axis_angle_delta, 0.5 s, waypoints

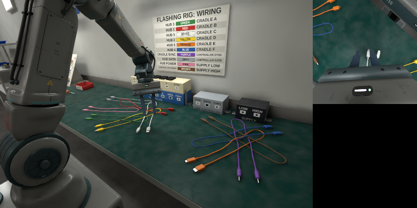R 443 7 88, -28 -28 -92, -71 70 0, 29. Base. Camera 22 -413 382, 68 61 -40, 64 -77 -9

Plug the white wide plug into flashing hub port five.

position: 0.2 1.9 -6.6; rotation: -0.09 0.11 -0.99 11.8
base: 0.0 0.0 0.0
